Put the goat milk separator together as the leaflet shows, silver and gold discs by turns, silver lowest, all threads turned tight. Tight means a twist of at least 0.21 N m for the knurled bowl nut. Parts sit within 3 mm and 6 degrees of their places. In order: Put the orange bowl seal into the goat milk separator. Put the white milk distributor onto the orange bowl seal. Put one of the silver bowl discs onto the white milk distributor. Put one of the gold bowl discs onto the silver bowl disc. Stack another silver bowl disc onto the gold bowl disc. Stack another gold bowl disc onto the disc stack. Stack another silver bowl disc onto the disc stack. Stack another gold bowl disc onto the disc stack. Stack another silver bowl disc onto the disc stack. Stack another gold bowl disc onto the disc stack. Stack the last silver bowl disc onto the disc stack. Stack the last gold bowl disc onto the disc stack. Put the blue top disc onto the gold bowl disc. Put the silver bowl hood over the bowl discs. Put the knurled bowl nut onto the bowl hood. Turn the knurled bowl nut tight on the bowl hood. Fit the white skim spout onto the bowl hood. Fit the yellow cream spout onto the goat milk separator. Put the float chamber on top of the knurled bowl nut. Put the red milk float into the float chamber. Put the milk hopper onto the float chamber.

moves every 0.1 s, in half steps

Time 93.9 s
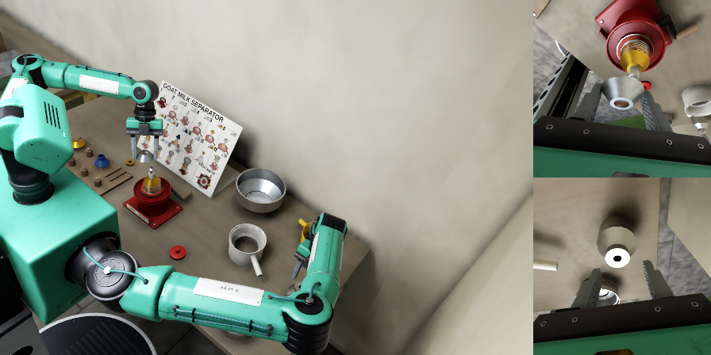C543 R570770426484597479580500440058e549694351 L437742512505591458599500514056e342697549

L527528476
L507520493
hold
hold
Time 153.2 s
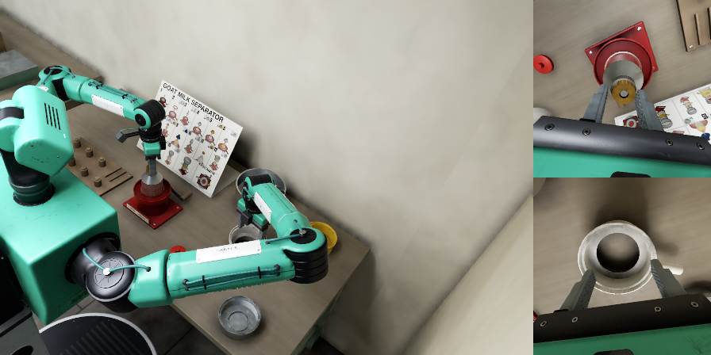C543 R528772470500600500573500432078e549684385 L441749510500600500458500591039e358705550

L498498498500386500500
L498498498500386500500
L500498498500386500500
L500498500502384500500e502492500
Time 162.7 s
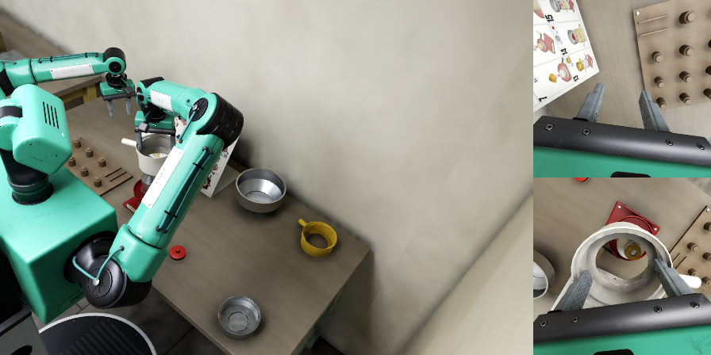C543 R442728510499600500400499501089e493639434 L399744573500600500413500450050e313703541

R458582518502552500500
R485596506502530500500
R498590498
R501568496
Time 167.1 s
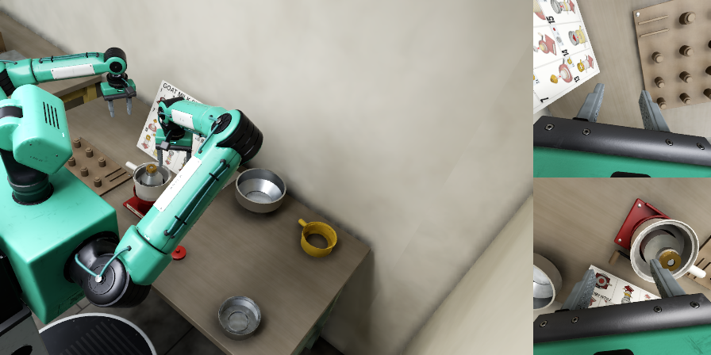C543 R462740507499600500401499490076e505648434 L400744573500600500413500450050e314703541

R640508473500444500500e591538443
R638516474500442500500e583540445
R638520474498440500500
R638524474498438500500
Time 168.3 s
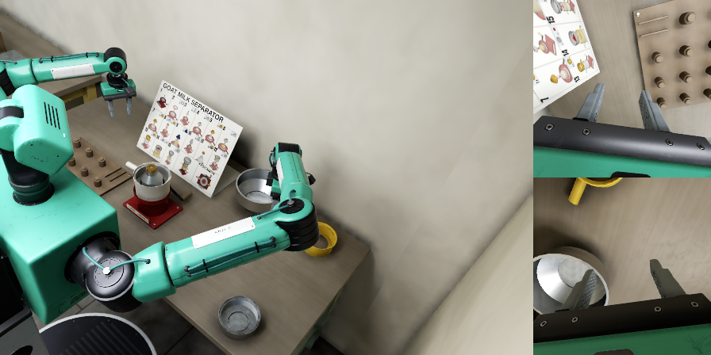C543 R550759494499600500488500401076e544680403 L400744573500600501413500450050e313703541

R632544476500440500500e512546498
R630546477500442500500
R628550479500444498500
R622552480500448498500
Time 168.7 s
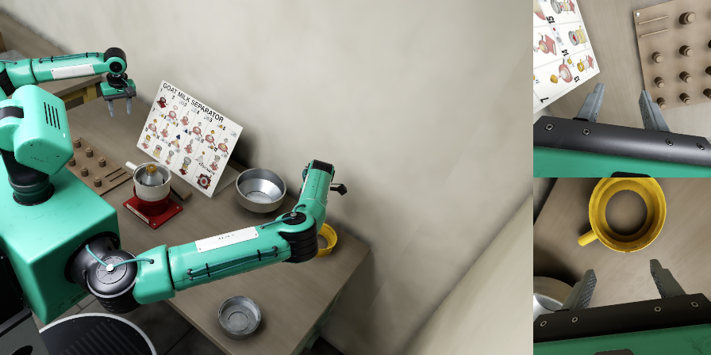C543 R577770489499600500529500404076e546690403 L400744573500600501413500450050e313703541

R611548483500456500500
R581538487500468500500
R550526493502480498500
R520512497502490498500
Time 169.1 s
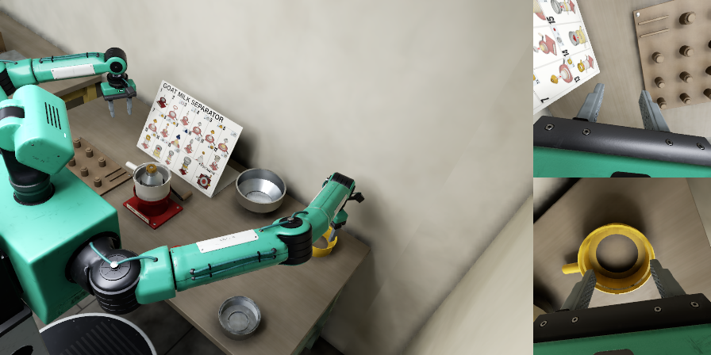C543 R593778486499600500548500412076e546701408 L400744573500600501413500450050e313703541

hold
hold
hold
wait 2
R498498500
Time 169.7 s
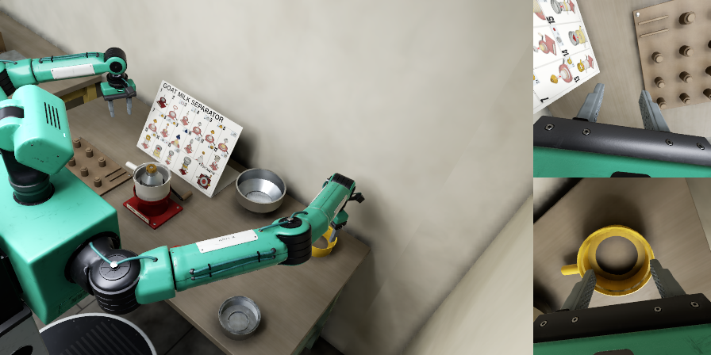C543 R593778487500600500548500412076e546701408 L400744573500600500413500450050e313703541

hold
hold
R498498498
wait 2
R494508501
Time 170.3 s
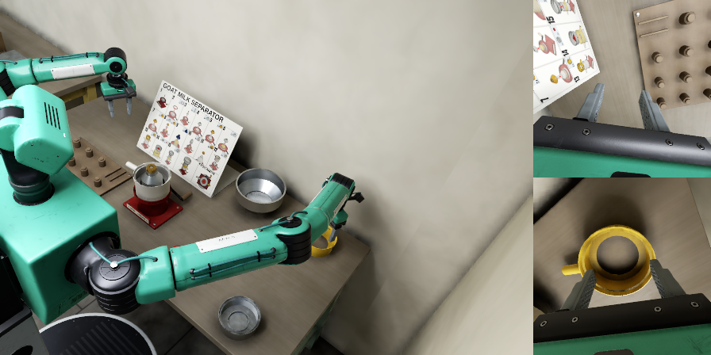C543 R593778487500600500548500412076e545701408 L400744573500600500413500450050e313703541

R489522506
R487538506
R488544504
R492540501
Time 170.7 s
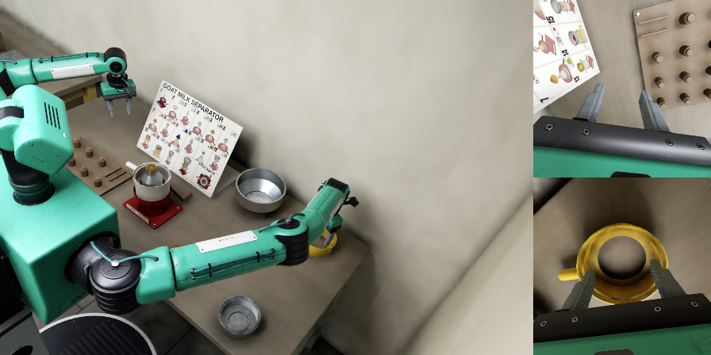C543 R591786488500600500548500412076e545705410 L400744573500600500413500450050e313703541

R496528501
R498516498
R500506498500500500516
hold
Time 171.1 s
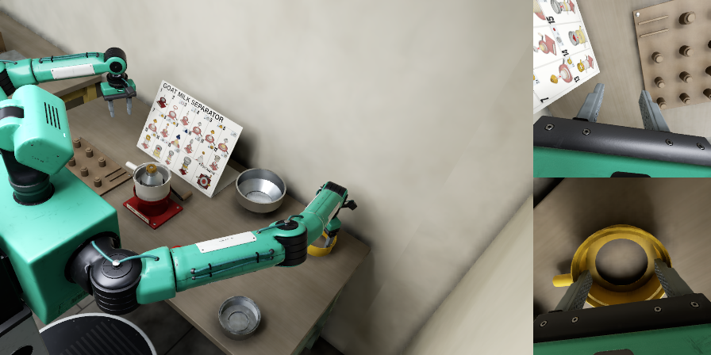C543 R591790489500600500548500412089e545707411 L400744573500600501413500450050e313703541

hold
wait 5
R499498494
hold
hold
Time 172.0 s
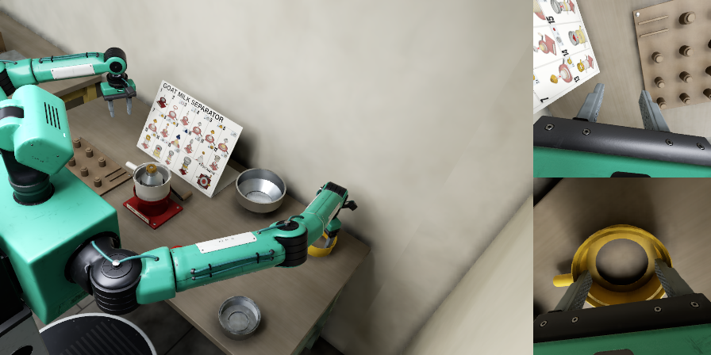C543 R591790488500600500548500412089e545707411 L400744573500600500413500450050e313703541

hold
R498480498
R494456499500504500500
R478422501502522498500e504448485
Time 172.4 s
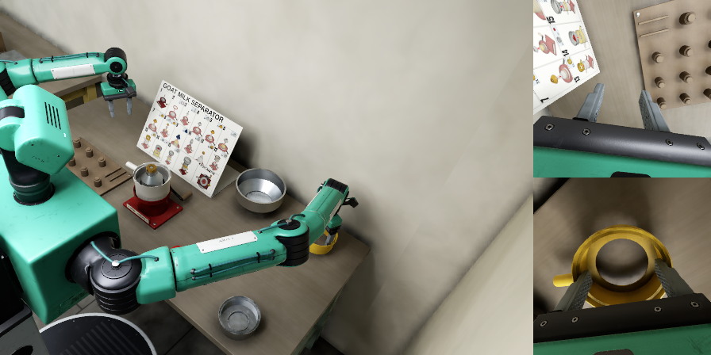C543 R590784488500600500546500411089e545705410 L400744573500600500413500450050e313703541

R456400504502538498500e506432481
R426396508500550500500e501428478
R401406513500556500500e497434480
R383422516500562500500e492436487
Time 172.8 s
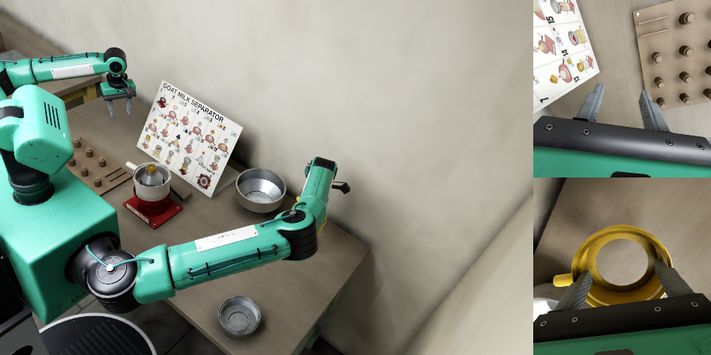C543 R573764491501600500511500401089e546690404 L400744573500600500413500450050e313703541

R377430516500564500500e487438496
R371438517500566500500e483442506
R369442517502568500500e480444513
R367448518502570500500
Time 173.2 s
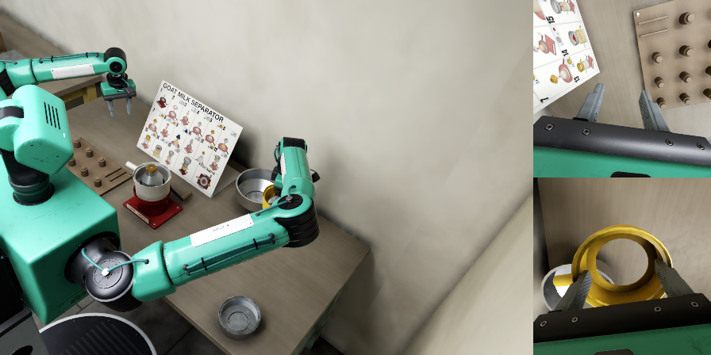C543 R546751495501600500463501407089e543676403 L400744573500600500413500450050e313703541

R365452518502572500500
R365456518500572502500
R365456520500572502500e457446542
R365458520502574500500e450440547
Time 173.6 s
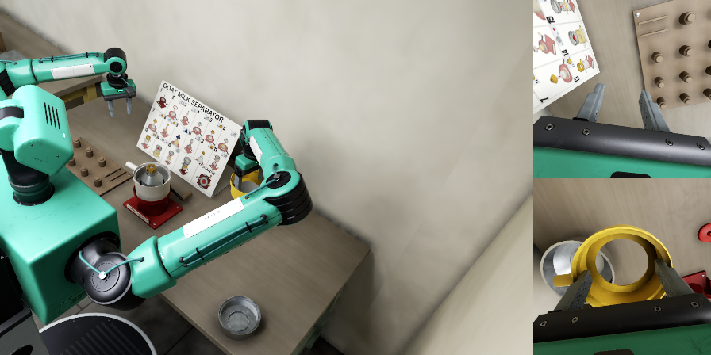C543 R518742499500600500421500438089e536665408 L400744573500600500413500450050e313703541

R363458518502574500500e444442548
R365462518502572500500e438446551
R365464518502572500500e430448554
R365466518502570500500e425448554
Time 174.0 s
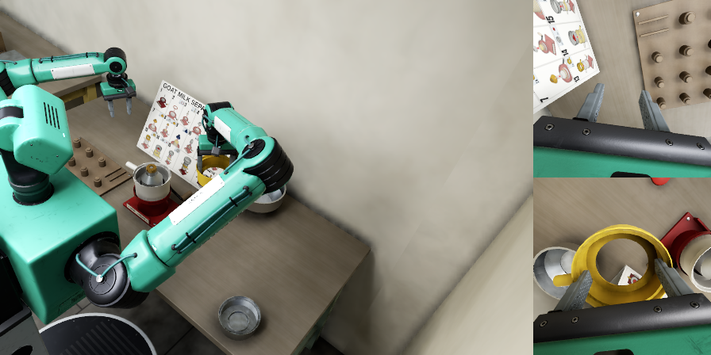C543 R489735503501600500401501486089e523652418 L400744573500600500413500450050e313703541

R363470518502570500500e417452555
R363476518502568500500e409456557
R363482520502564500500e402462555
R363492520502562502500e398470556
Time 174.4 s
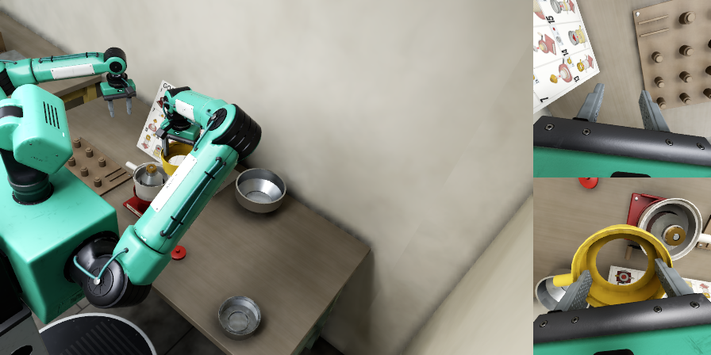C543 R460731508501600500406501534089e503641429 L400744573500600500413500450050e313703541

R367508518502558502500e396482554
R393538512502552500500
R424562508500542500500
R462564503500526502500
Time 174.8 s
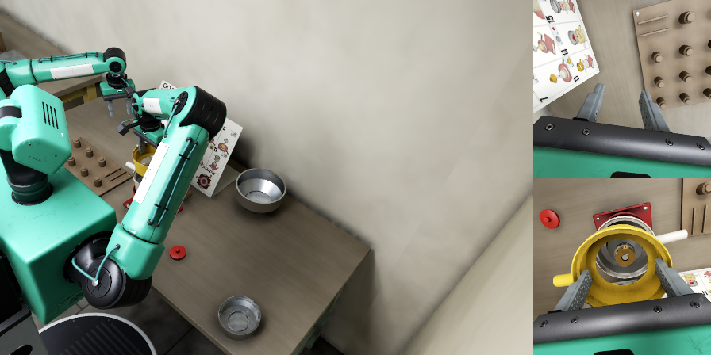C543 R439740511500600499423501564089e484640440 L399744573500600500413500450050e314703541

R490550499502512502500
R501526496502504500500
hold
hold
